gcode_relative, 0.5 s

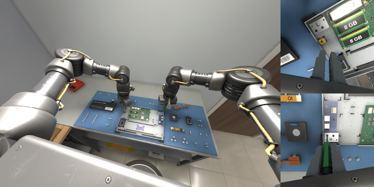R 534 -62 116, 0 0 -100, -28 96 0, 16. L 481 228 99, -8 7 -99, -62 -79 0, 9. Base. Head 14 48. Camera 126 19 691, 65 16 -74, 24 -97 0

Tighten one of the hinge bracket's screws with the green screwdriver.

T1 G91 G1 X-0.2 Y-0.2 Z7.0 A0.0 B-0.1 C42.4 S0.0
T2 G91 G1 X0.0 Y0.0 Z0.0 A0.0 B0.0 C0.0 S9.5
